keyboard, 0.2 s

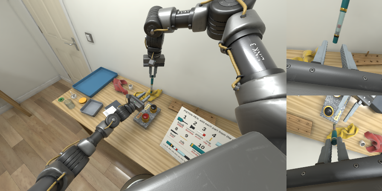R 56 407 531, 0 100 0, -100 0 -2, 14. L 21 555 502, 70 1 72, 72 1 -70, 32. Base. Head -20 48. Camera 749, 0 74 67, 100 0 0

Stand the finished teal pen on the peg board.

R> d32 f10 w7 q5 x14 L> a14 s15
